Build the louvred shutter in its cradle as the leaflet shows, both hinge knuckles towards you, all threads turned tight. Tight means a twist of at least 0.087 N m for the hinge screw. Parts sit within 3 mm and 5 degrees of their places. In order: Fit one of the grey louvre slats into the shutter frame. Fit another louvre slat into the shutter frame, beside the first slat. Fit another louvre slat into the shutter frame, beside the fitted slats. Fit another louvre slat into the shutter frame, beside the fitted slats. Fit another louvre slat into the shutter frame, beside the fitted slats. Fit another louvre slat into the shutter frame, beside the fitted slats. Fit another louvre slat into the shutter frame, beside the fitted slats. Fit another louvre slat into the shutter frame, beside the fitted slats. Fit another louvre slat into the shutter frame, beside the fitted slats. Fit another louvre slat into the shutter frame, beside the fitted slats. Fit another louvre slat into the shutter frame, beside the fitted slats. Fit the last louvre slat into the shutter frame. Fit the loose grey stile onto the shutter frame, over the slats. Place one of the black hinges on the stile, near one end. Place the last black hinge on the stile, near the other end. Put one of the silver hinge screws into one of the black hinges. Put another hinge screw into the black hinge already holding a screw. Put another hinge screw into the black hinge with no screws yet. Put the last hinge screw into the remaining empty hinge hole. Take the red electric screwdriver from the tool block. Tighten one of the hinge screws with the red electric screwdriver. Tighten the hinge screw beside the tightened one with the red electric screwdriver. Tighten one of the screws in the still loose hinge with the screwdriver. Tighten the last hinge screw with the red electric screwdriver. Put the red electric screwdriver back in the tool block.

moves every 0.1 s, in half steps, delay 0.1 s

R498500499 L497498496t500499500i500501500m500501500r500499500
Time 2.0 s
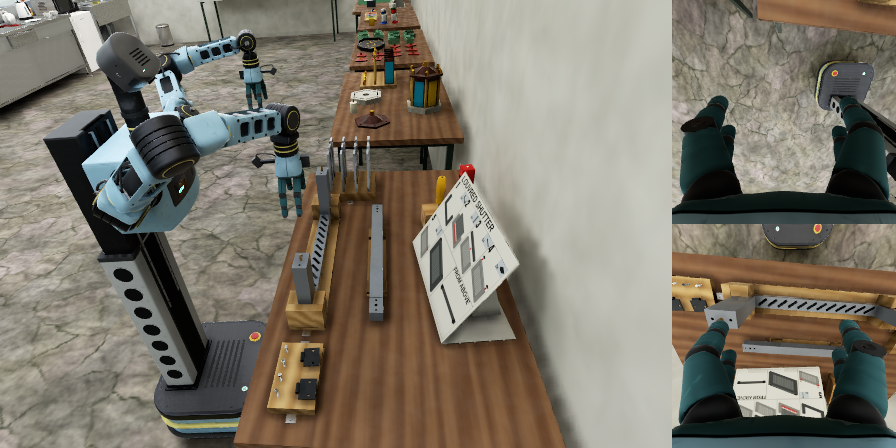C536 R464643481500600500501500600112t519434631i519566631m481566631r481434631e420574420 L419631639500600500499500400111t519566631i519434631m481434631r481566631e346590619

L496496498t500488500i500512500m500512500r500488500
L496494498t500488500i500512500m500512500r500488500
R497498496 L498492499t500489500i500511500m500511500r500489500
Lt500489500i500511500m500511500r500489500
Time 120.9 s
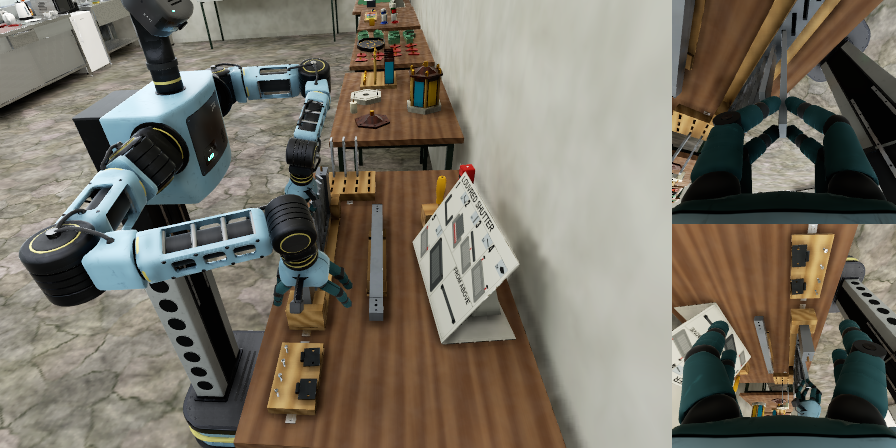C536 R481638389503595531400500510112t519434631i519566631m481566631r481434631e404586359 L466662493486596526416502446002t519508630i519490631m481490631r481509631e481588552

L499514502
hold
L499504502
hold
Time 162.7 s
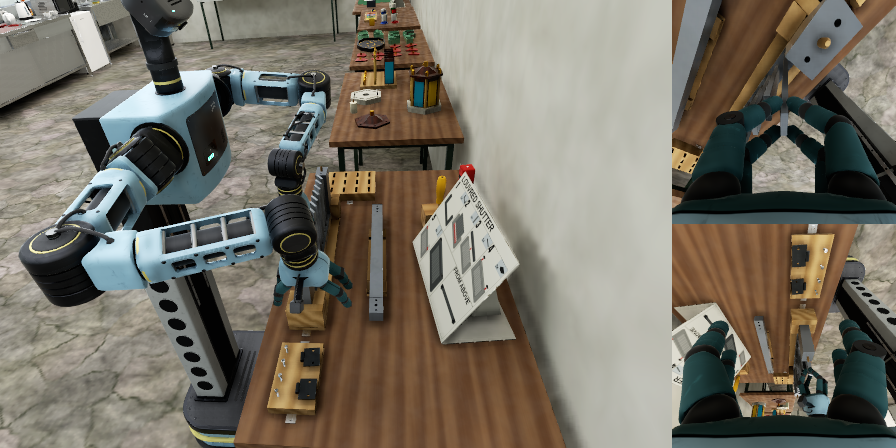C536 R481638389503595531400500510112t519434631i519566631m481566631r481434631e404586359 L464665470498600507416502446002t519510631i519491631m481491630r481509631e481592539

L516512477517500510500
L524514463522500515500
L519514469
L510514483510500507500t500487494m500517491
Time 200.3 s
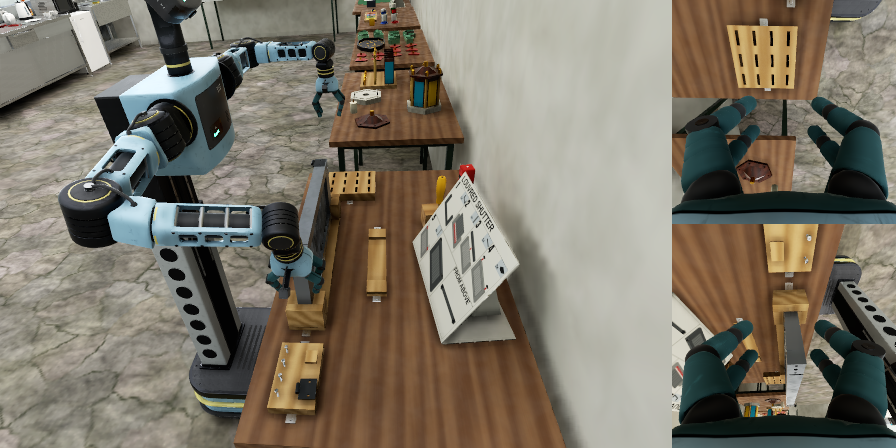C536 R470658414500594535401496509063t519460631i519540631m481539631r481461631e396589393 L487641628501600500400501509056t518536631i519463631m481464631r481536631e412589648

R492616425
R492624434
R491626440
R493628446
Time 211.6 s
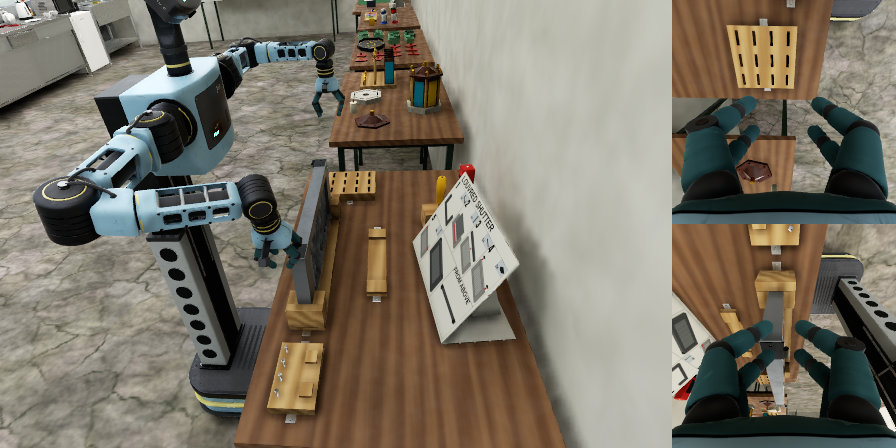C536 R459654431504595531400501509020t519482630i519518631m481519630r481483631e385588394 L487641628501600500400501509056t518536631i519463631m481464631r481536631e413589648

R485620448t500501501i500499501m500499501r500500501
R488630470i500499500r500501500
R493636488t500503499i500494498m500495498r500506498
R495636496t500501500i500500501m500499500r500501500
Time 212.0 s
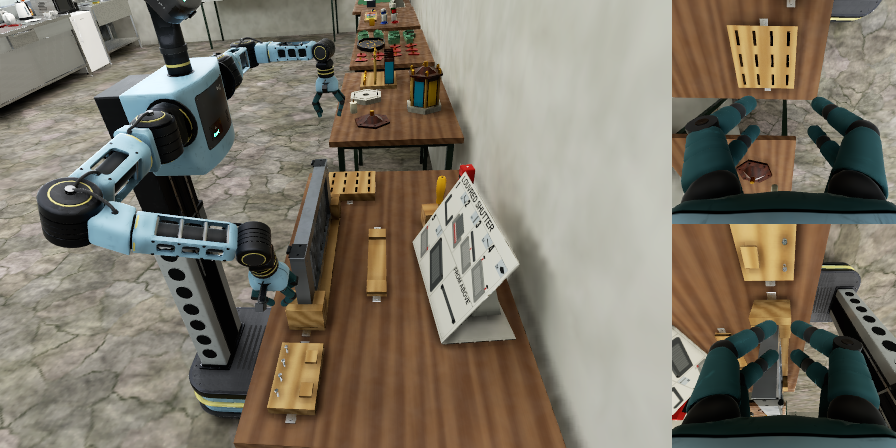C536 R456673420503595532400500509014t519485631i519515630m481515630r481486630e386589394 L487641628501600501400501509056t518536631i519463631m481464631r481536631e413589648

R498638499t500503499i500496499m500495499r500504499
R497634501t500499500i500502501m500501501r500498501
R497616501496500498500t500498501i500502501m500502502r500497502
R497590501r500496502
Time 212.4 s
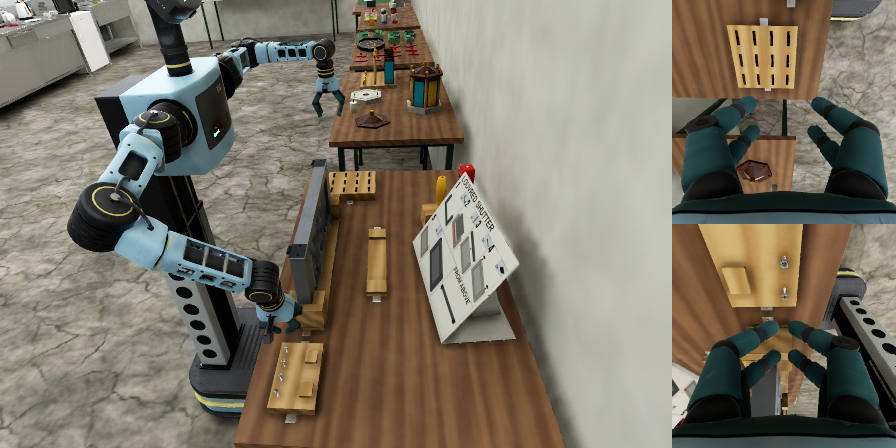C536 R456697419502595532400499509009t519487630i519512630m481512629r481489629e400592393 L487641628501600501400501509056t518536631i519463631m481464631r481536631e413589648

R499554502i500502501m500502501
hold
R497506501
hold
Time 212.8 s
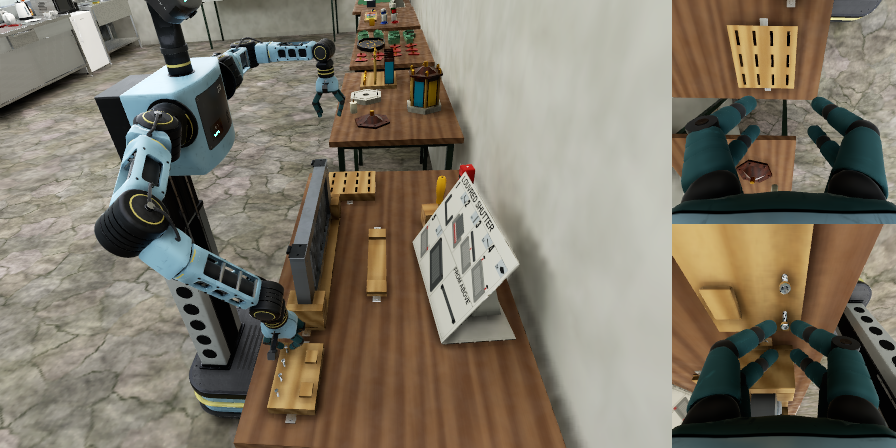C536 R456709419503595531400500509013t519485631i519515631m481515631r481485631e408596394 L487641628501600501400501509056t518536631i519463631m481464631r481536631e412589648

hold
Rt500505500i500496500m500495500r500505500
R498502499
Rt500501499i500499499m500498499r500502499
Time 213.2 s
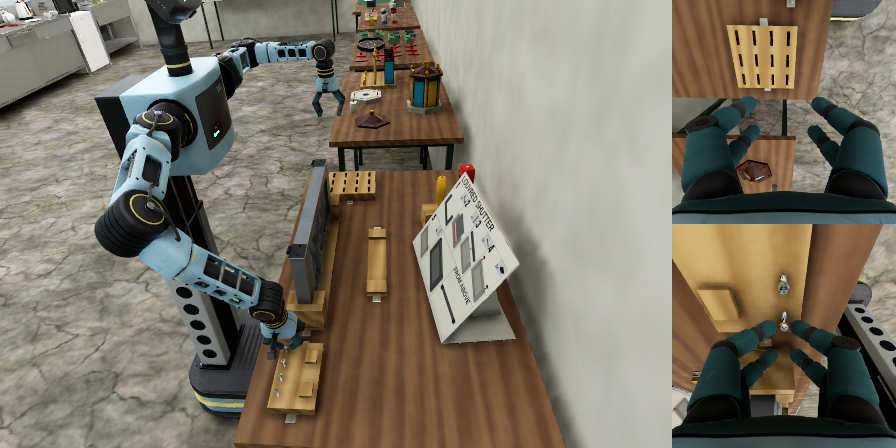C536 R456709419503595530400500509010t519487631i519513631m481513631r481487631e408596394 L487641628501600501400501509056t518536631i519463631m481464631r481536631e412589648

Rt500501499i500498499m500498499r500502499
Ri500498500
Rt500502500r500502500
R497496501m500499500
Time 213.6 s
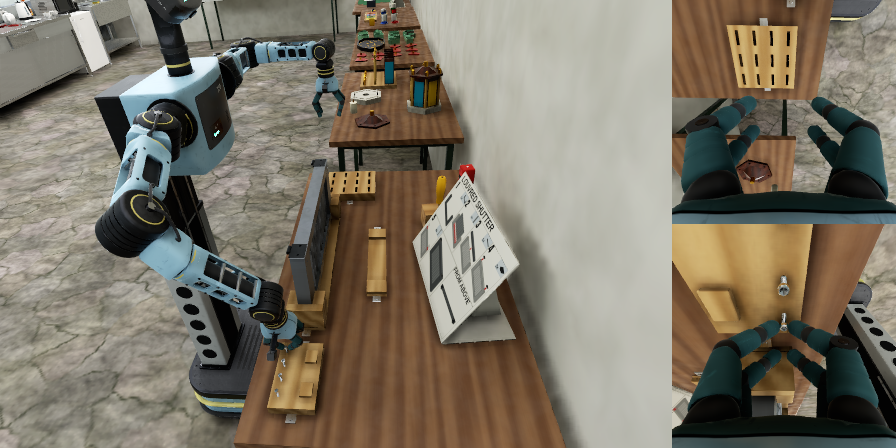C536 R456709419503595530400500509007t519488630i519512630m481511630r481489630e408596394 L487641628501600501400501509056t518536631i519463631m481464631r481536631e412589648

R497490501
R498482499i500498499
R500476500
R498468499
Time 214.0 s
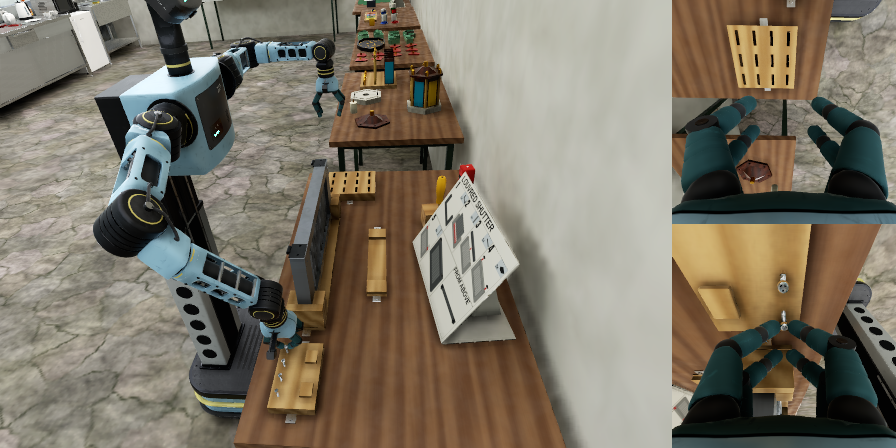C536 R456708419503595530400500509007t519489631i519512631m481510630r481491631e407596394 L487641628501600501400501509056t518536631i519463631m481464631r481536631e412589648

R499460502
R500436500
R504414502
R507388503
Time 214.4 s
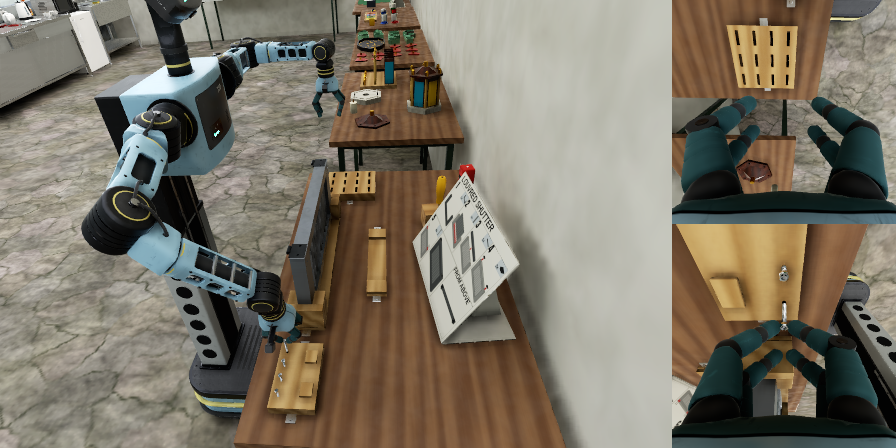C536 R456700419503595530400500509006t519489631i519512631m481510630r481491631e400592393 L487641628501600501400501509056t518536631i519463631m481464631r481536631e412589648

R513374504
R517364506
R520362505
R520360505
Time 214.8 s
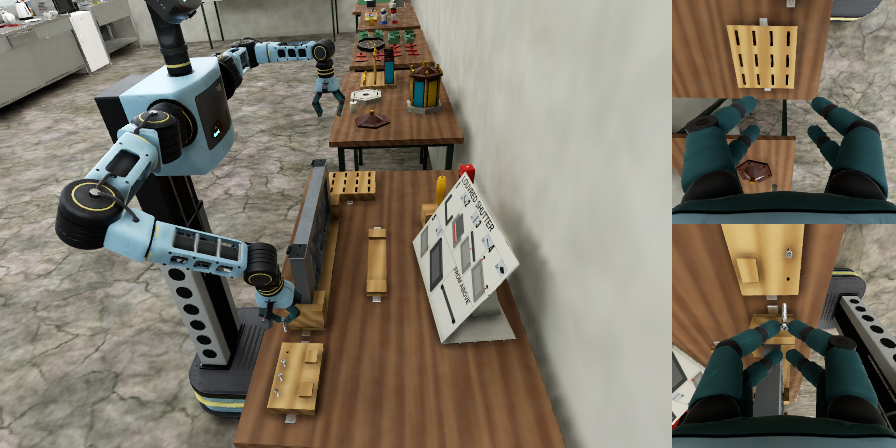C536 R458681420503595530400501509006t519489631i519512631m481510630r481491631e391589393 L487641628501600501400501509056t518536631i519463631m481464631r481536631e413589648

R522360506
R520362510e488498503
R521366521e502500501
R520388552e519500498
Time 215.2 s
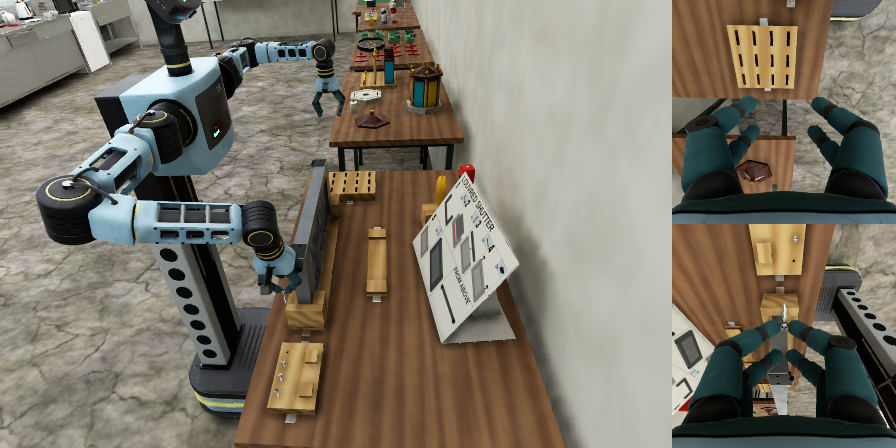C536 R462657421503595530400501509006t519489631i519512631m481510630r481491631e386587394 L487641628501600501400501509056t518536631i519463631m481464631r481536631e413589648

R519414585e538496494
R518452615e554496495
R515482625502500501500
R508512608
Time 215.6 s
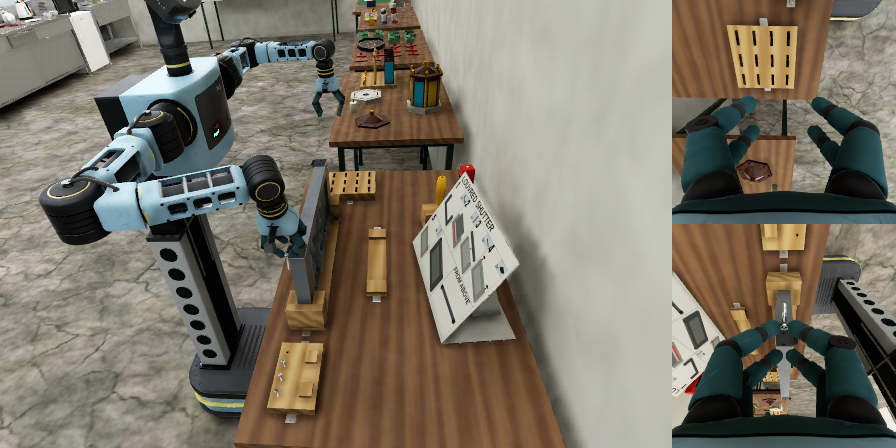C536 R465641432503595530400501509006t519489631i519512631m481510630r481491631e391587393 L487641628501600501400501509056t518536631i519463631m481464631r481536631e413589648

R504530580
R499528544
hold
hold
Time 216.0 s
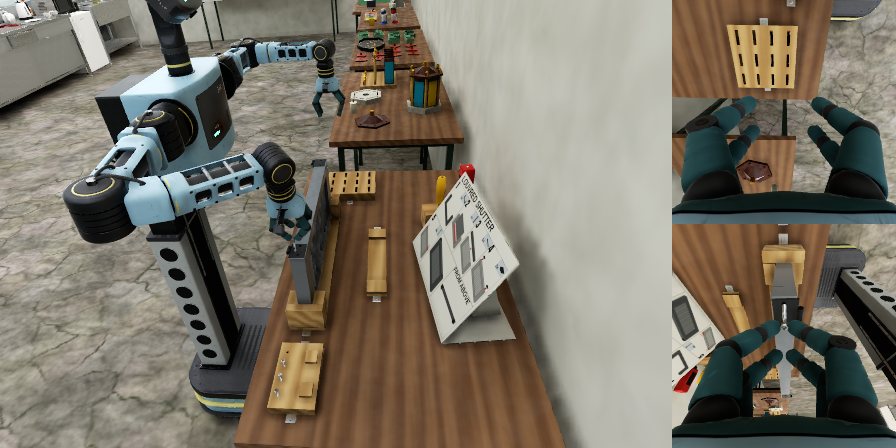C536 R467645448503595530400500509006t519489631i519512631m481510630r481491631e399587393 L487641628501600500400501509056t518536631i519463631m481464631r481536631e412589648

R498502499
hold
R500502500
R500512504
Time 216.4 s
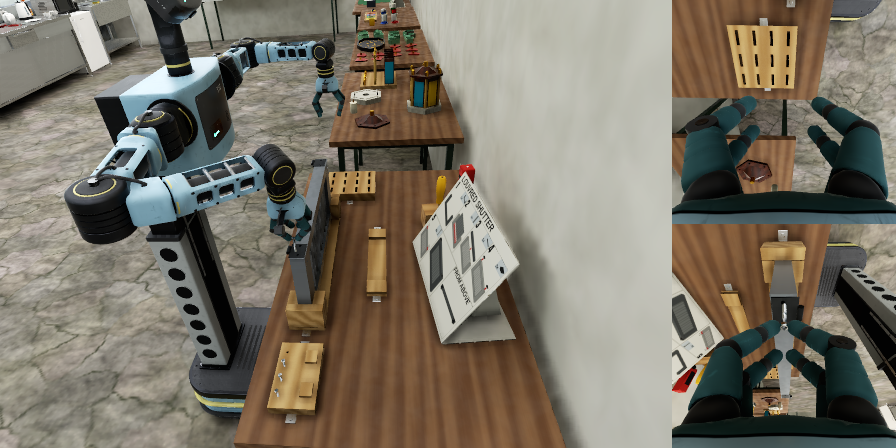C536 R467645448503595530400500509006t519489631i519512631m481510630r481491631e400587393 L487641628501600501400501509056t518536631i519463631m481464631r481536631e412589648

R501522507
R500526509
R500520509
R498514508
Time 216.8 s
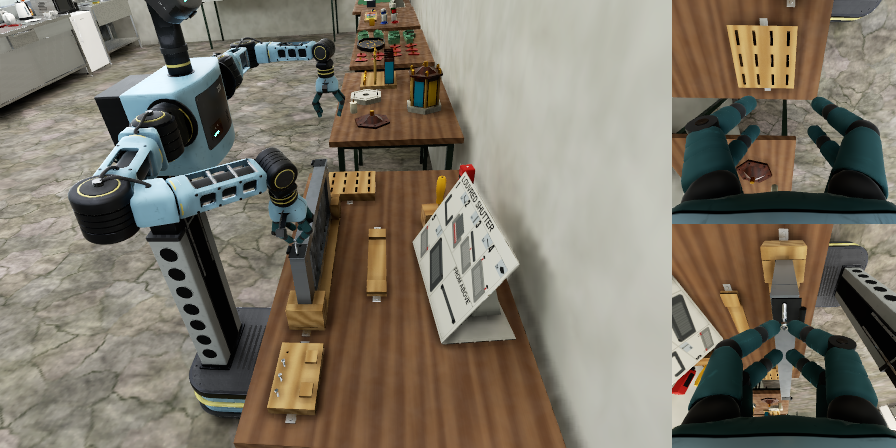C536 R467648449503595530400500509006t519489631i519512631m481510630r481491631e401587393 L487641628501600501400501509056t518536631i519463631m481464631r481536631e412589648

R499510506
R498510504
R497510501
R496508498
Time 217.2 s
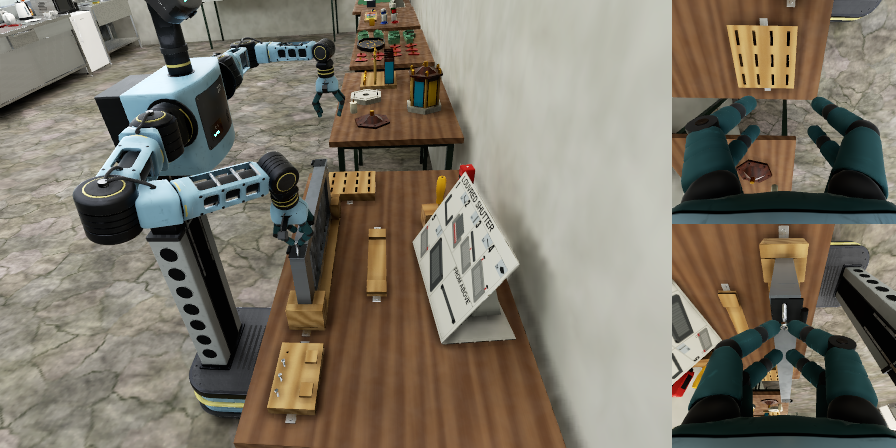C536 R468651450503595530400500509006t519489631i519512631m481510630r481491631e402588393 L487641628501600501400501509056t518536631i519463631m481464631r481536631e412589648

hold
hold
hold
hold
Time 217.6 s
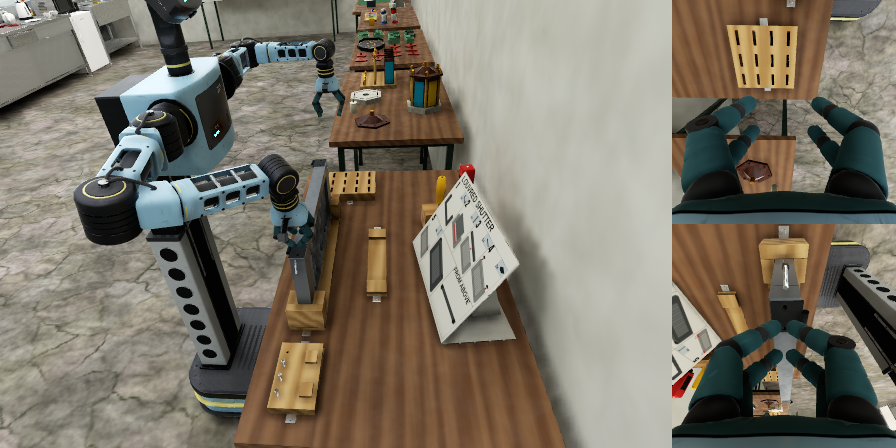C536 R467652450503595530400500509004t519490631i519510630m481510630r481491631e402588393 L487641628501600501400501509056t518536631i519463631m481464631r481536631e412589648

hold
hold
hold
hold
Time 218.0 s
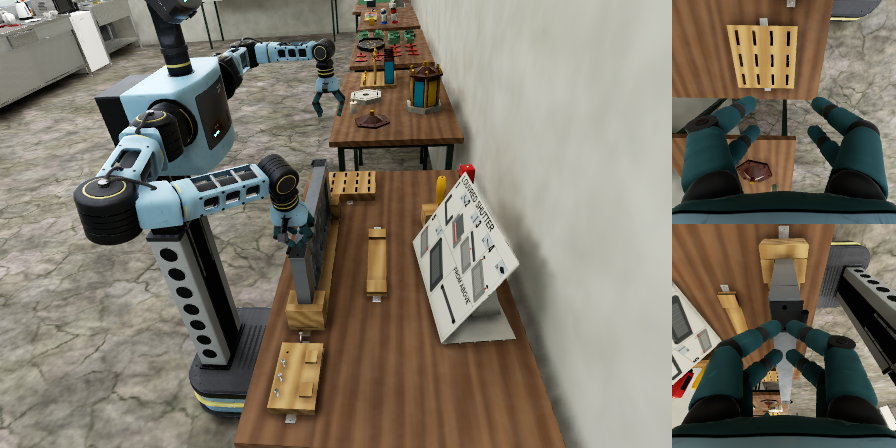C536 R467652450503595530400500509004t519490631i519510630m481510630r481491631e402588393 L487641628501600500400501509056t518536631i519463631m481464631r481536631e412589648

hold
hold
R498492499
R499484497
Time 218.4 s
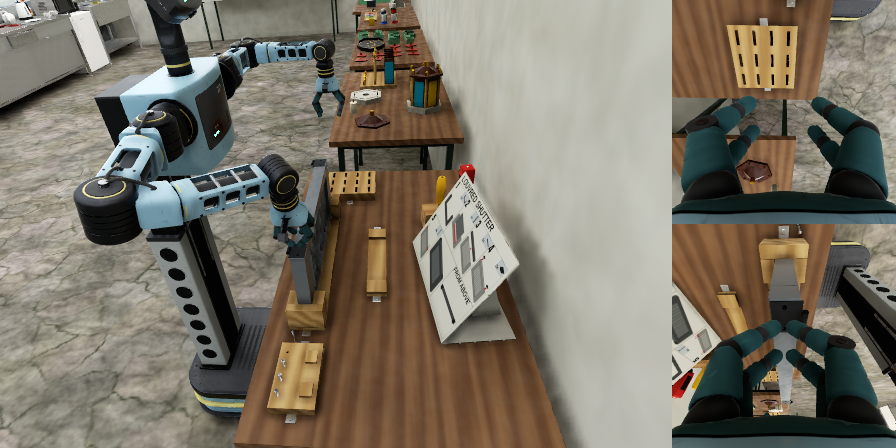C536 R467652450503595530400500509004t519490631i519510630m481510630r481491631e402588393 L487641628501600501400501509056t518536631i519463631m481464631r481536631e412589648

R498472490
R498466486
hold
R498490495
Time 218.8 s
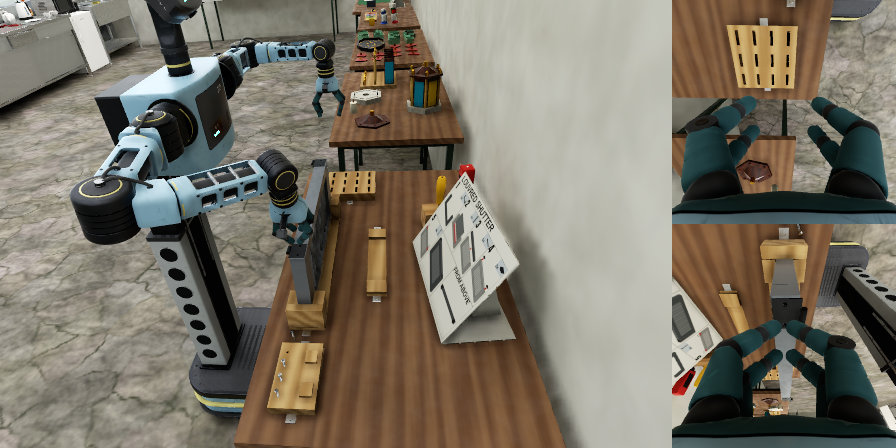C536 R467648449503595530400500509004t519490631i519510630m481510630r481491631e401587393 L487641628501600500400501509056t518536631i519463631m481464631r481536631e412589648

hold
R497502501
hold
hold
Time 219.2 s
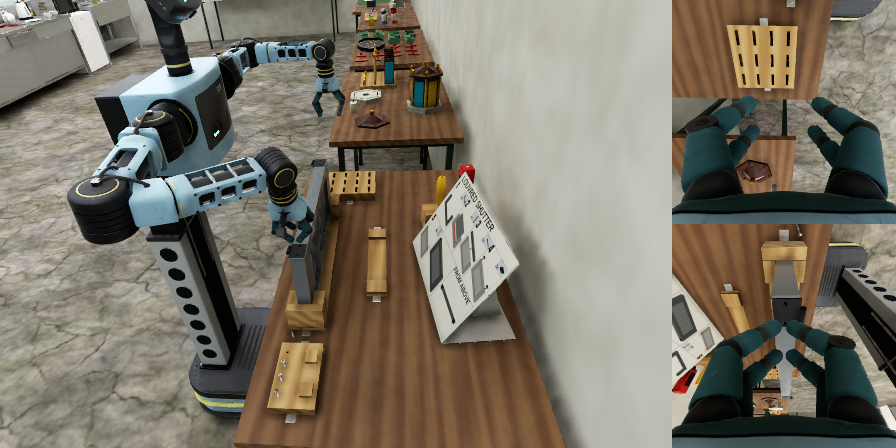C536 R467647449503595530400500509004t519490631i519510630m481510630r481491631e400587393 L487641628501600501400501509056t518536631i519463631m481464631r481536631e412589648

hold
R498500499
hold
R498500486t500499500i500501500
R496498458t500498500i500502500m500502500r500498500
R494498426t500496501i500504501m500505501r500495501
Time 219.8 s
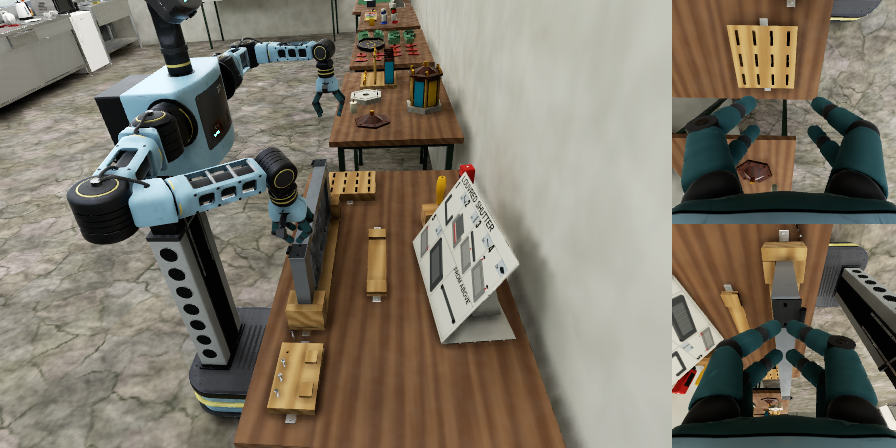C536 R467647446503595530400500509006t519489631i519511630m481510630r481491631e399587393 L487641628501600500400501509056t518536631i519463631m481464631r481536631e412589648

R492498396t500496501i500504501m500505501r500494501
R490504382t500497500r500496500
R489514375
R492532378e472506502 Le503500499
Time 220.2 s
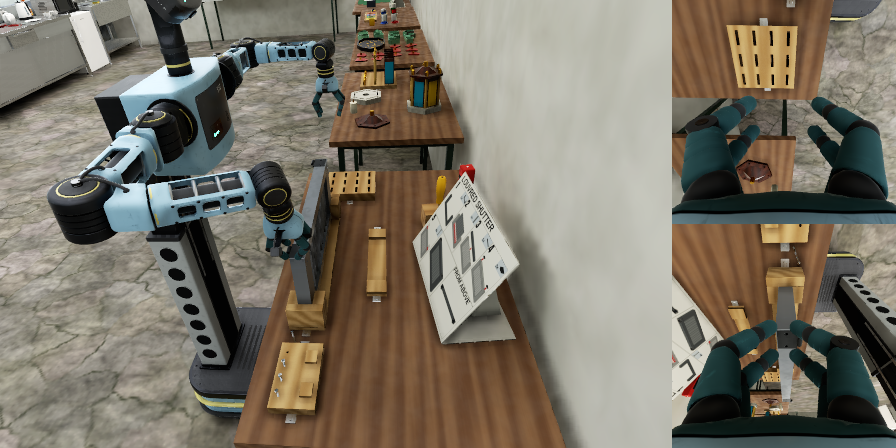C536 R466647431503595531400500509013t519485631i519514631m481514631r481486631e392587393 L487641628501600500400501509056t518536631i519463631m481464631r481536631e412589648

R491550385i500501500
R493568395
R493582403
R493590408
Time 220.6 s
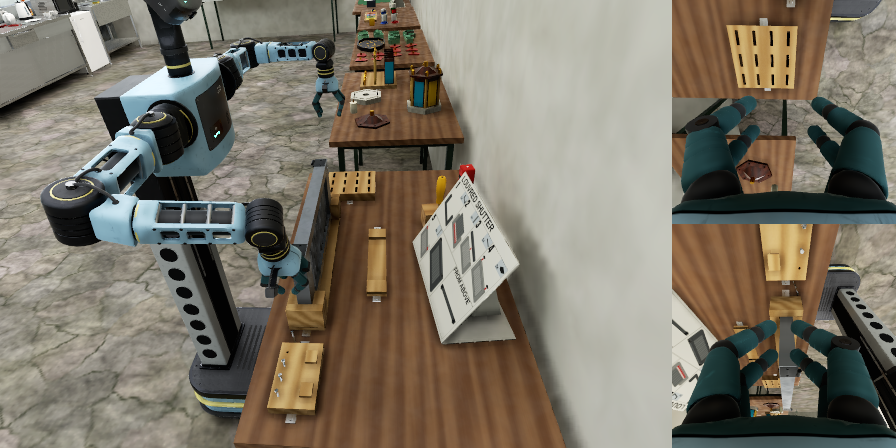C536 R465656411503595532400500509014t519485631i519515631m481515631r481485631e389588393 L487641628501600500400501509056t518536631i519463631m481464631r481536631e413589648

R494594411
R494586420
R495572433
R495550455
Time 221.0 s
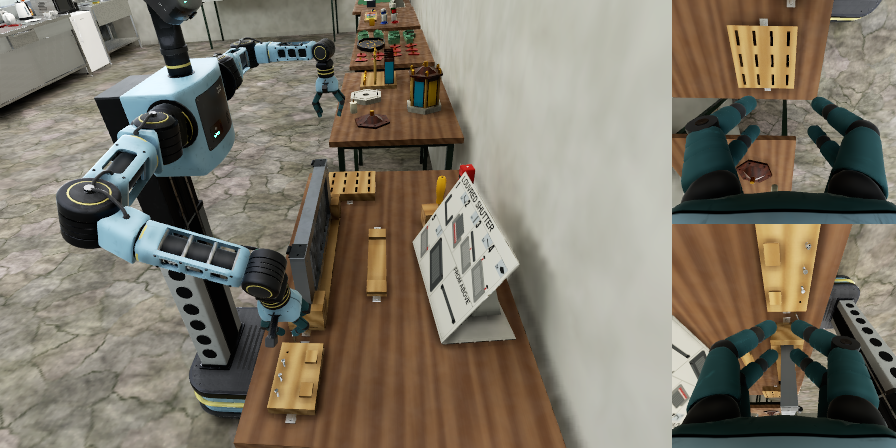C536 R465671396503595532400500509014t519485631i519515631m481515631r481485631e393589393 L487641628501600501400501509056t518536631i519463631m481464631r481536631e412589648

R496528476
hold
hold
hold
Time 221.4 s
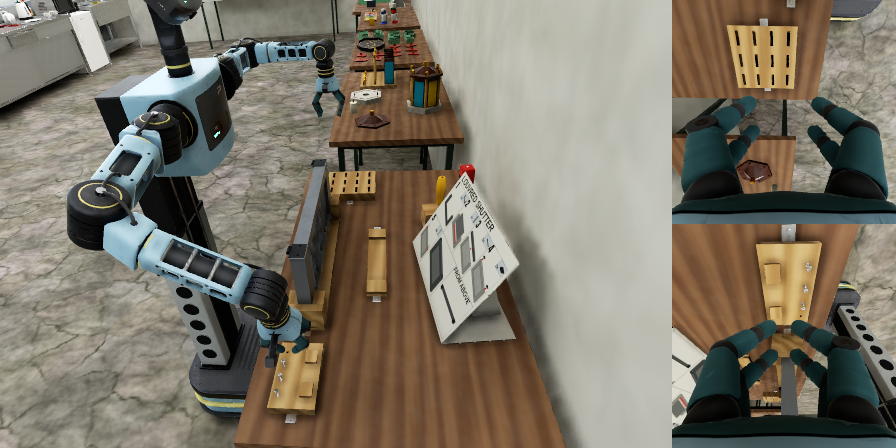C536 R464676392503595531400500509014t519485631i519515631m481515631r481485631e397590393 L487641628501600501400501509056t518536631i519463631m481464631r481536631e412589648

R504502524496500500500
R511506547493500501500
R521512577490500502500
R524514594488500501500
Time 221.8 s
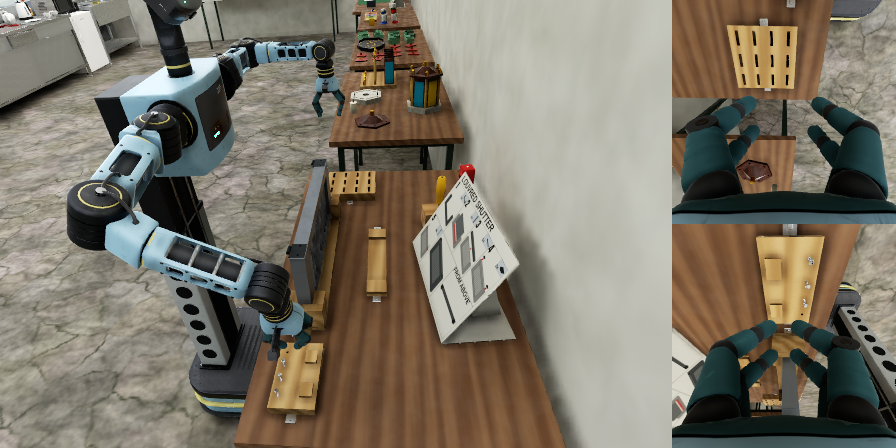C536 R466677396502596528400500509014t519485631i519515631m481515631r481485631e397590393 L487641628501600501400501509056t518536631i519463631m481464631r481536631e412589648

R527516606487500500500
R527516606487500500500e542504500
R523514591488500501500e541502502
R516510568491500500500e539500503
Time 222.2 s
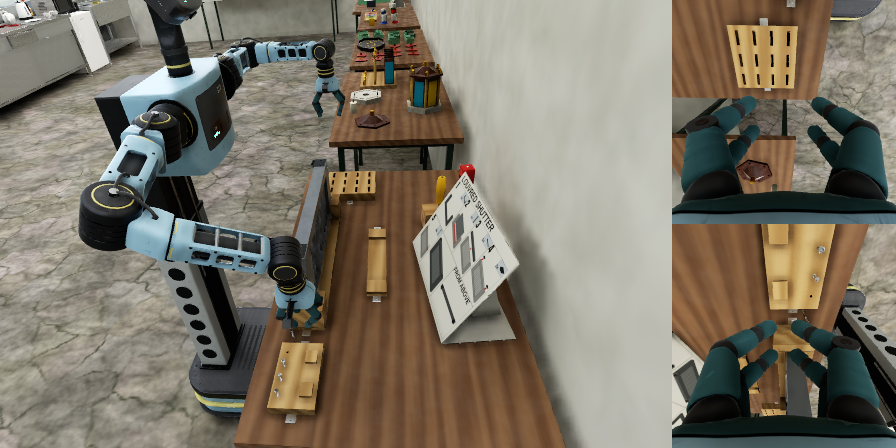C536 R470680413501598520400500509014t519485631i519515631m481515631r481485631e401591393 L487641628501600501400501509056t518536631i519463631m481464631r481536631e413589648

R508506539
hold
hold
R497500501
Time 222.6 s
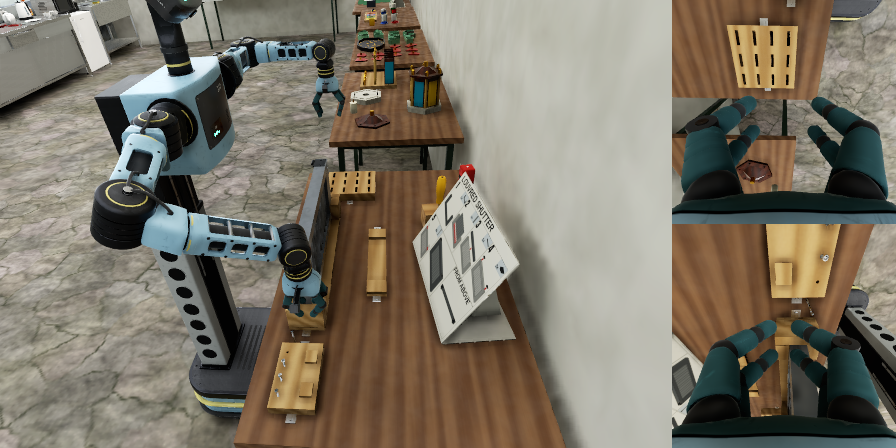C536 R472681420501598517400500509014t519485631i519515631m481515631r481485631e406591393 L487641628501600501400501509056t518536631i519463631m481464631r481536631e412588648

hold
R496504498
R485522490503500499500
R469544481505500498500
R452572470510500498500
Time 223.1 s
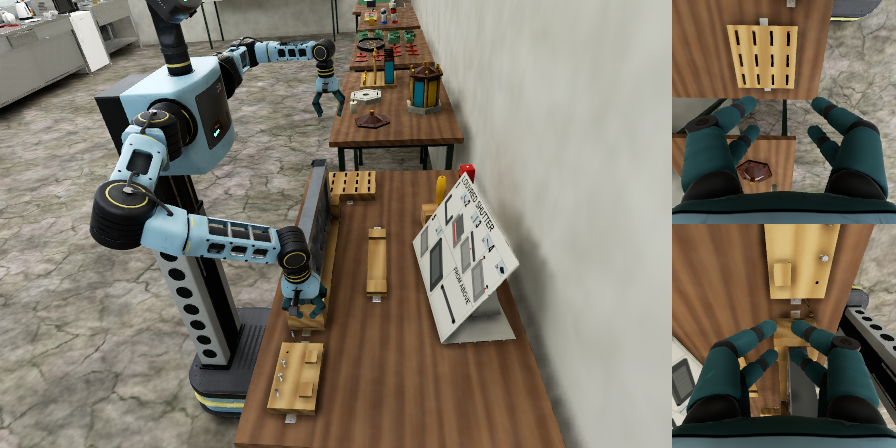C536 R470684419502598519400500509014t519485631i519515631m481515631r481485631e405591393 L487641628501600500400501509056t518536631i519463631m481464631r481536631e412588648

R443588461512500499500
R436598458514500498500
R436598458514500498500
R444584464512500499500
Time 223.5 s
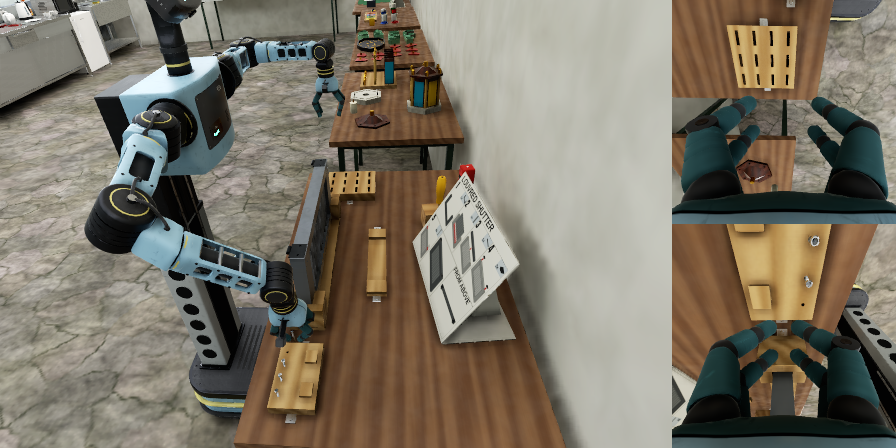C536 R462698414502597526400500509014t519485631i519515631m481515631r481485631e404593393 L487641628501600500400501509056t518536631i519463631m481464631r481536631e412588648

R458566473507500499500
R475538483
R488516492501500498500
hold
